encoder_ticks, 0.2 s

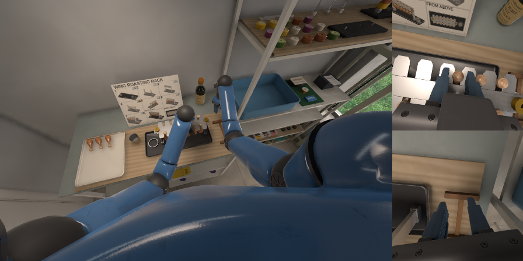R joints 9 31 79 0 -110 155, 602 -298 133, 0 0 -100, 27 -96 0, 36. L joints -38 19 102 -18 -96 31, 544 -56 188, 50 0 -86, -1 -100 0, 31. Torso joints 765. Base. Head -14 60. Camera 95 -16 824, 49 -12 -87, -24 -97 0
2149,2398,2943,2046,801,3814,36,1621,2266,3210,1845,954,2403,31,765,0,0,2048,1889,2731

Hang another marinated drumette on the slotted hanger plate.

2149,2397,2945,2046,800,3814,36,1620,2266,3210,1845,953,2402,29,765,0,0,2048,1889,2730
